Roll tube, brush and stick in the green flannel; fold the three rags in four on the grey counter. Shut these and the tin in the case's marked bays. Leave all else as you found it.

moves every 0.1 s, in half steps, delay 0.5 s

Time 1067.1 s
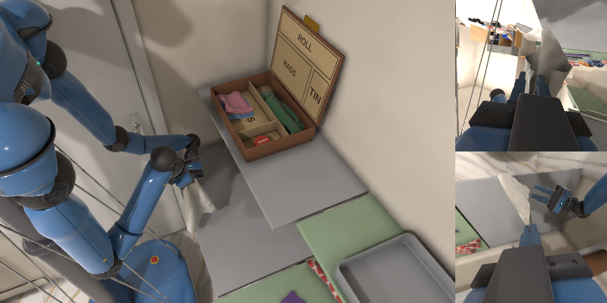C549 R457717404513593535451476583002e406705331 L449764418501534406600500501025e387703443

hold
hold
hold
hold
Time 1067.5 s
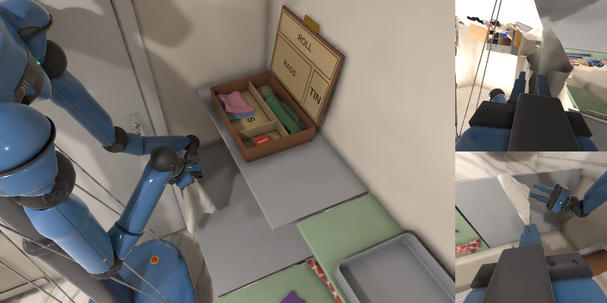C549 R457717404513593535451476583002e406705331 L449764417501534406600500501025e386703443

hold
hold
hold
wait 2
L500500496
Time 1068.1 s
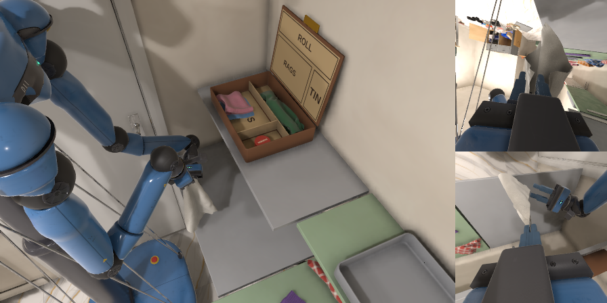C549 R457717404513593535451476583002e406705331 L449764417501534406600500501025e386703443

L500504489
L499506485
L500506483
L500508483
L498508482
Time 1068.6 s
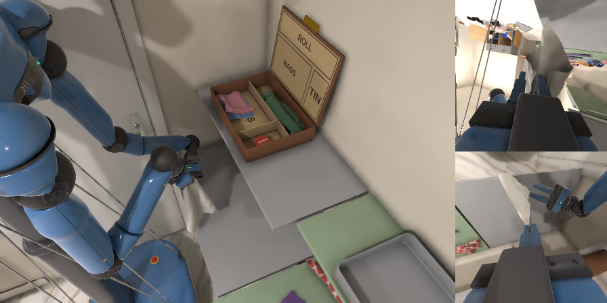C549 R457717404513593535451476583002e406705331 L449764417501534406600500501025e386703443

L500506483
L499506485
L500504489
L498502493
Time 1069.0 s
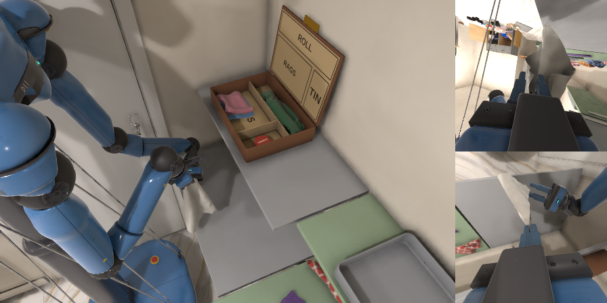C549 R457717404513593535451476583002e406705331 L449765414501534406600500501025e386703442

L500502496
hold
hold
hold
